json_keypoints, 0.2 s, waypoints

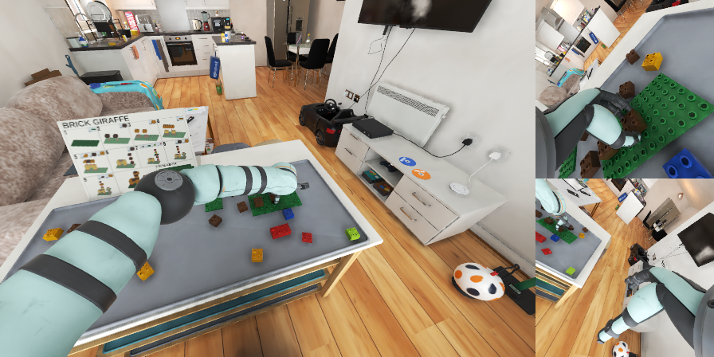R 308 -439 383, 0 0 -100, 100 0 0, 81, tips 13 -10 103, 18 89 104, 3 90 105. L 641 -26 32, -3 -1 -100, -95 -32 3, 31, tips 13 -17 104, 25 -60 105, 3 -62 105. Base. Head 0 31. Camera 189 -2 551, 73 0 -68, 0 -100 0
{"right": {"points": [308.1, -438.4, 503.0, 257.7, -438.8, 383.0, 358.3, -438.7, 382.9], "thumb": [12.6, -10.3, 103.3], "index": [17.8, 89.0, 104.3], "middle": [3.4, 89.6, 105.3]}, "left": {"points": [644.3, -24.7, 151.5, 616.4, -34.0, 32.4, 665.2, -17.5, 30.8], "thumb": [12.8, -16.9, 104.1], "index": [24.8, -60.2, 105.2], "middle": [3.2, -61.8, 104.8]}, "base": [0.0, 0.0, 0.000], "head": [-0.002, 0.549]}

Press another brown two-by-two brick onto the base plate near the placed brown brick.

{"right": {"points": [308.3, -438.6, 502.6, 257.9, -438.9, 382.7, 358.5, -438.8, 382.5]}, "left": {"points": [644.6, -23.6, 164.9, 606.1, -36.4, 46.1, 675.9, -12.9, 43.8], "thumb": [12.8, -4.6, 104.1], "index": [20.8, -72.8, 105.2], "middle": [3.2, -73.6, 104.8]}, "base": [0.0, -0.1, 0.000]}
